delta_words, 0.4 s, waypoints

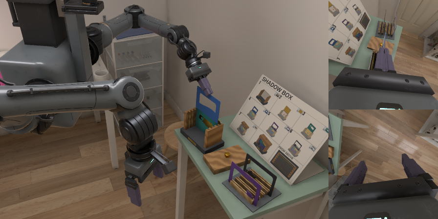R -41 655 558, 7 100 2, -52 5 -85, 94. L 191 727 1125, 44 62 -65, -83 0 -55, 1. Base. Camera 999, 0 59 81, 100 -1 0

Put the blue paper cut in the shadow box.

R right 0 tipaway 0 L left 8 down 2 away 10 cw 1 close 1 B500500500
